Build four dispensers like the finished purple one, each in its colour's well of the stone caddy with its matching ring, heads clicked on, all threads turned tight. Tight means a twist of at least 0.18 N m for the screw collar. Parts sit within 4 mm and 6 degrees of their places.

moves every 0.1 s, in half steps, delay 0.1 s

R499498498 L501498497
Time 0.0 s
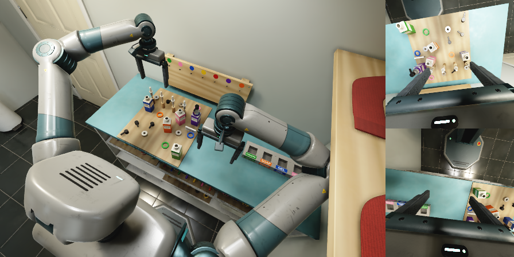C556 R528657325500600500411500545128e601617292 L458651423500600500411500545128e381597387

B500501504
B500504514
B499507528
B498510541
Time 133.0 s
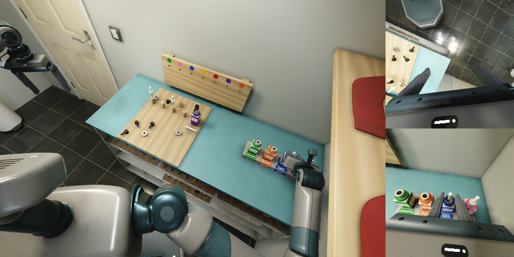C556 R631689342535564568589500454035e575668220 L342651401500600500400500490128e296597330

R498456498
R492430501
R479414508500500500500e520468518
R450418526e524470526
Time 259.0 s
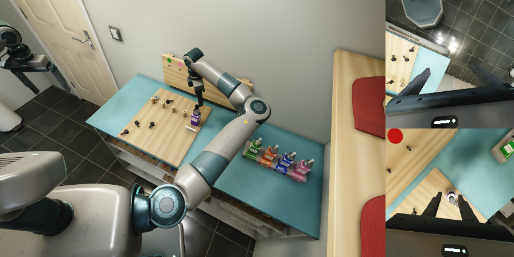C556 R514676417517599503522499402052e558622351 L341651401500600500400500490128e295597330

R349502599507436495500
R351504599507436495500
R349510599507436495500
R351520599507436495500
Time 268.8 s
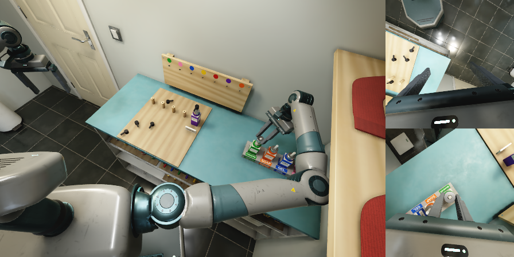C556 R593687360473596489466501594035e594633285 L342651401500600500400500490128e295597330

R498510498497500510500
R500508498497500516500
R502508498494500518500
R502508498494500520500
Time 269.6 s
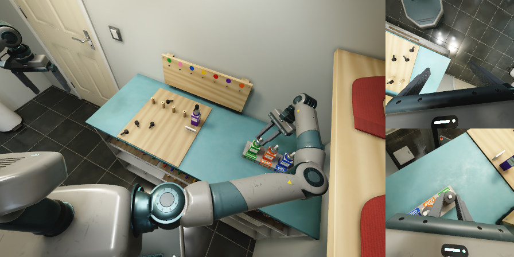C556 R594691360458590485466500594035e593634290 L342651401500600500400500490128e295597330

R492502495
R490500495503500492500
R492500495506500482500
R494502495508500475500
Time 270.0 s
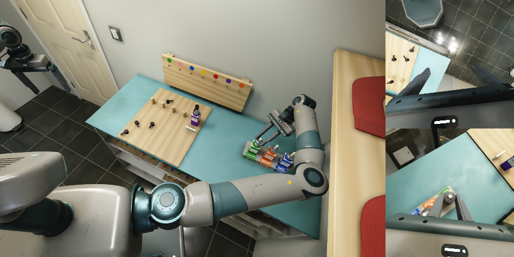C556 R593691360460590485465500594035e593634290 L342651401500600500400500490128e295597330

R496504496510500475500
R498506498508500481500
R500508498
R500508498
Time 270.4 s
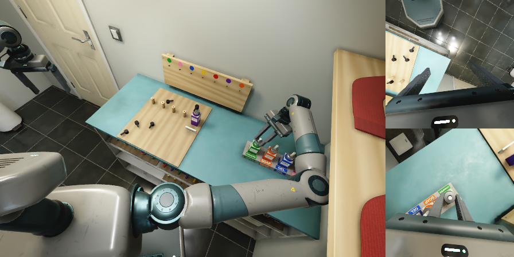C556 R593692360472595490466500594035e594633284 L341651401500600500400500490128e295597330

R500508498
hold
hold
R498498498
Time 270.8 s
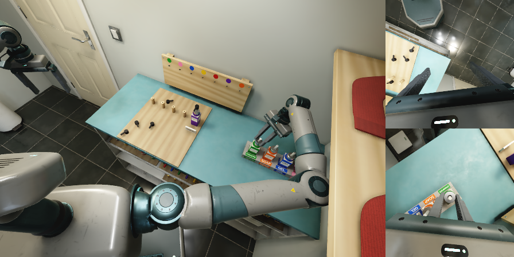C556 R593692360472596490465500594035e594633284 L341651401500600500400500490128e296597330

R498488498
R498478498
R498470498
R498472496
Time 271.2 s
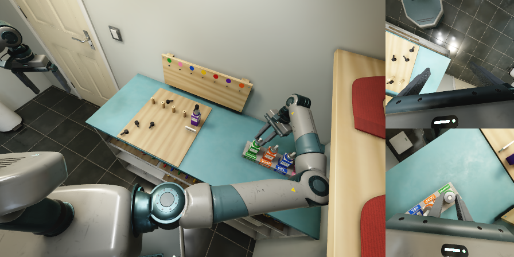C556 R593691360472596490465500594035e594633284 L342651401500600500400500490128e296597330

hold
hold
hold
hold
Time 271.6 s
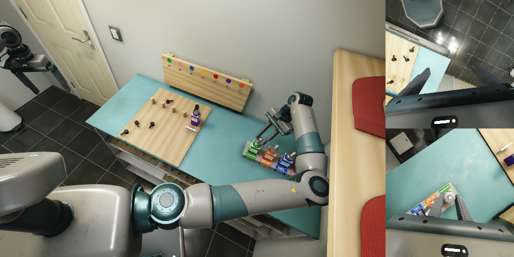C556 R593688360472596490465500594035e594633284 L342651401500600500400500490128e295597330

hold
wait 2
R498500498500500504500
R498502500497500510500
R500506500495500516500
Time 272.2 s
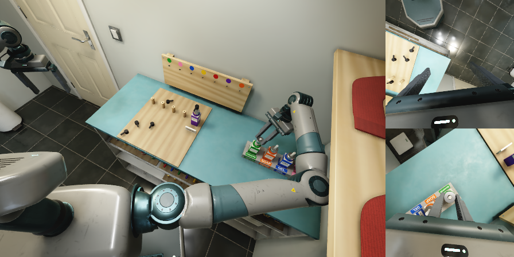C556 R593688360471595489465500594035e594633284 L342651401500600500400500490128e295597330

R500506500492500517500
R502508500492500519500
R500508498492500519500
R500508498495500514500
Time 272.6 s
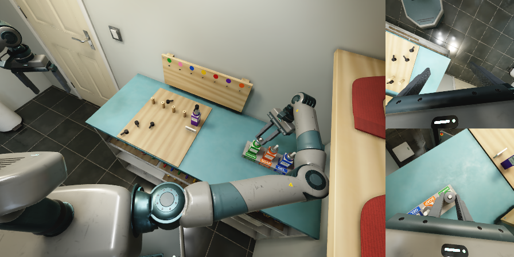C556 R593690361462591486465500594035e593633288 L342651401500600500400500490128e295597330

R500508498
R496506498
R490504495
R490502495505500492500
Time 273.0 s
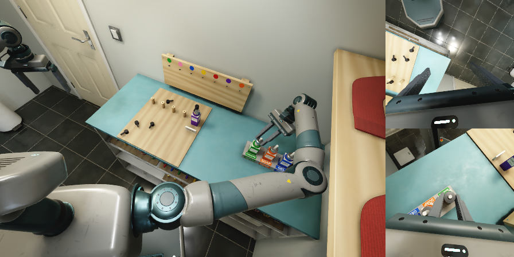C556 R593691360458589484465500594035e593634291 L342651401500600500400500490128e295597330

R492500495508500481500
R494500495510500475500
R496500496510500475500
R498502498508500483500
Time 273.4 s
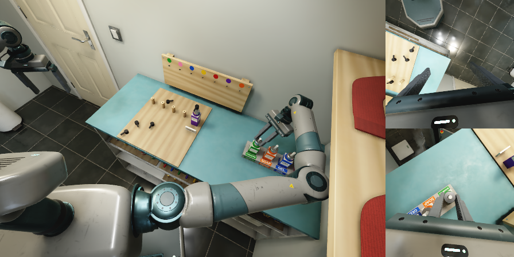C556 R592692360468594488465500594035e594633285 L342651401500600500400500490128e295597330

R502506500
hold
hold
hold
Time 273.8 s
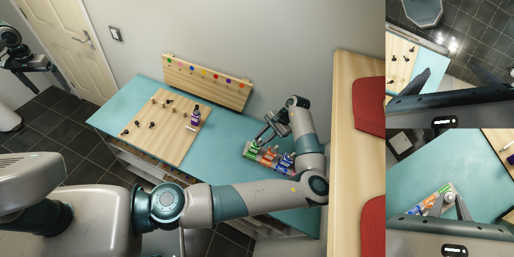C556 R593693360472595490465500594035e594633284 L342651401500600500400500490128e296597330

hold
R498500498500500498513
hold
hold
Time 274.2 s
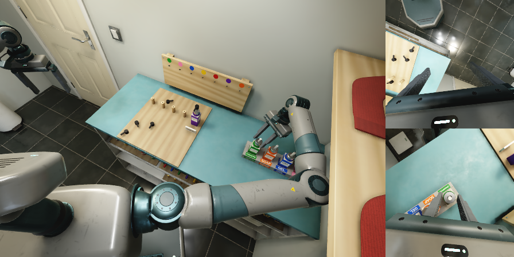C556 R593693360472595489465500594048e594633284 L342651401500600500400500490128e296597330

hold
R498498496505484494500
R501500494512446481500
R503500494521408470500
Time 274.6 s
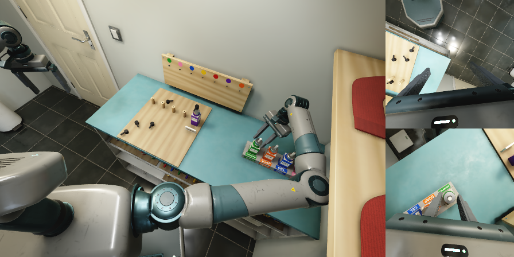C556 R593693360474596489461500592048e594633284 L342651401500600500400500490128e295597330

R502498498531382465500
R502496500533372469500
R500496500526368482500e503498462
R498496498515382491500
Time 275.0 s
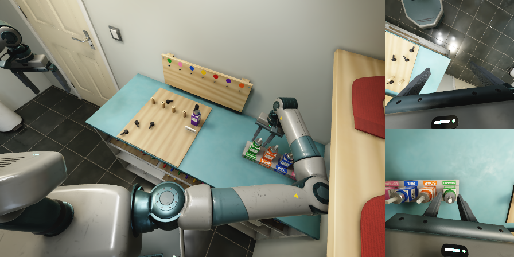C556 R594694360497600496414499551048e594632278 L341651401500600500400500490128e295597330

R498498500506420497500
hold
R498498500500484500500
hold
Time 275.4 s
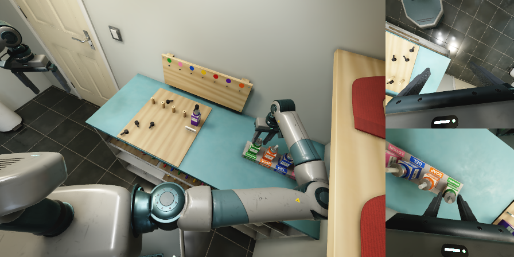C556 R594694360500600500401500510048e594632275 L342651401500600500400500490128e296597330

hold
hold
R498500498500504500482
R498500498500514500500
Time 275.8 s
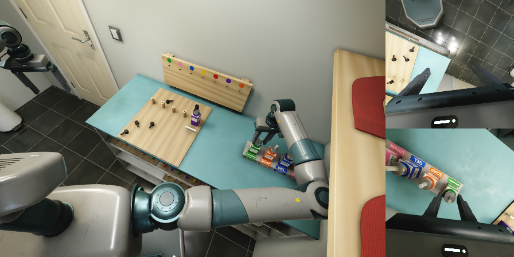C556 R594694360500600500400500509035e594632275 L342651401500600500400500490128e296597330

R498500498500554500500
R498500496500598500500
R498500496500630500493e502504502
R498502496500646500504
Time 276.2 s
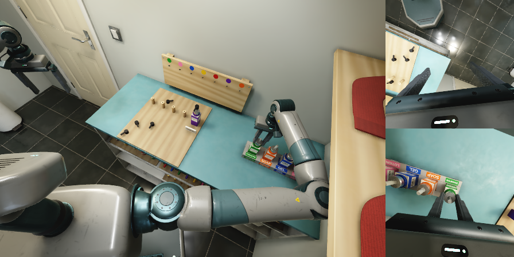C556 R593694360500600500409500541035e594632275 L342651401500600500400500490128e296597330

R498502498500650500500
R498502498500652500500
R498502498500654500500
R498500498500654500500e502504502
